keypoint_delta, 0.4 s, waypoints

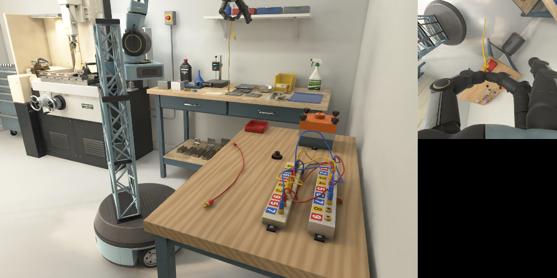R 139 -85 1762, 7 98 -16, 99 -5 11, 0, tips 0 -15 158, 30 95 177, 0 5 162, -30 94 177. Base. Camera 1350, 0 35 94, 100 0 0

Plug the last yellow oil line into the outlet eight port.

R506499477499500499499500497t500505497i500499500m500489493r500500500 B500500526
